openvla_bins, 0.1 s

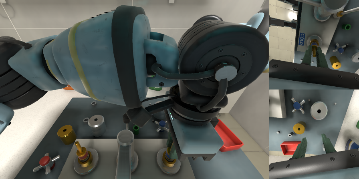R 178 25 395, -1 82 57, -34 -54 77, 44. L 87 131 248, 0 82 58, 0 -58 82, 15. Base. Camera 359, 0 -82 -58

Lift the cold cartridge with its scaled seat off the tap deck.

128 128 128 128 128 128 103 128 128 128 128 128 128 1 128 128 128
